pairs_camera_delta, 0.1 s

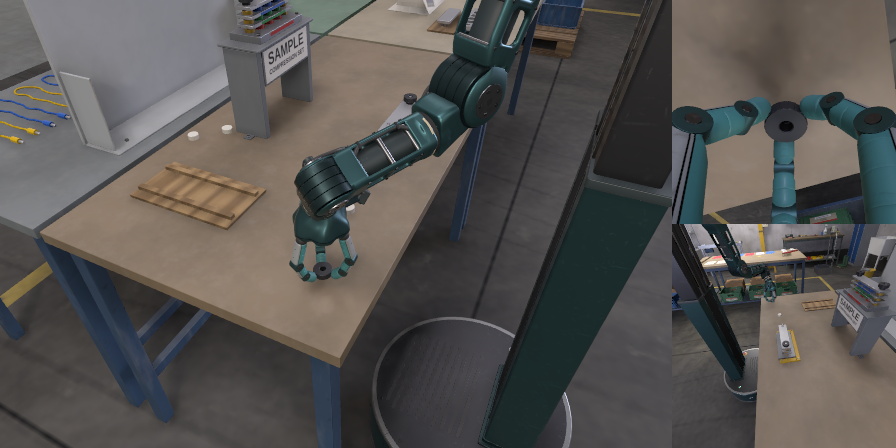R -24 79 846, 1 76 65, 15 64 -75, 29, tips 0 -21 152, 20 12 152, -21 12 152. Base. Camera 1442, -2 -76 -65

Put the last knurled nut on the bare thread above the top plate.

position x=+6 y=-30 z=-1 rotation rx=+0.0 ry=-0.4 rz=-0.3 grip=-15 thumb thumb_x=+0 thumb_y=+7 thumb_z=-3 index index_x=-11 index_y=-6 index_z=-5 middle middle_x=+11 middle_y=-6 middle_z=-5 | base forward=+0 left=+0 turn_left=+0.0
